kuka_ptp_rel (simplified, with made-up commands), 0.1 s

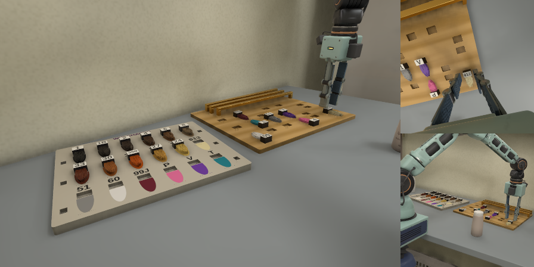R joints 32 42 -10 81 9 56 -37, 492 -362 54, 3 0 -100, -13 -99 0, 36. Torso joints 352. Base. Camera 156 405 275, 73 -56 -40, -62 -78 -4

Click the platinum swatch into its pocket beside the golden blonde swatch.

PTP_REL {A1 0.02, A2 0.27, A3 0.04, A4 0.08, A5 0.04, A6 -0.33, A7 -0.03}
